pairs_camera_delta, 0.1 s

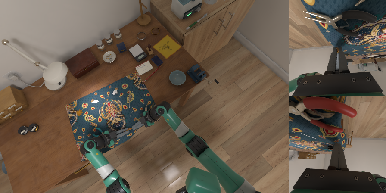R -62 184 919, -64 51 58, 39 86 -32, 0. L -110 204 917, 66 -16 73, -54 -78 31, 6. Base. Camera 1697, -10 -31 -95

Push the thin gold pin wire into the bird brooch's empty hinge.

R: position x=-4 y=+1 z=-1 rotation rx=-0.1 ry=-0.3 rz=+0.3 | L: position x=+2 y=-1 z=+1 rotation rx=+0.0 ry=+0.2 rz=+0.1 grip=-3 | base forward=+0 left=+0 turn_left=+0.0
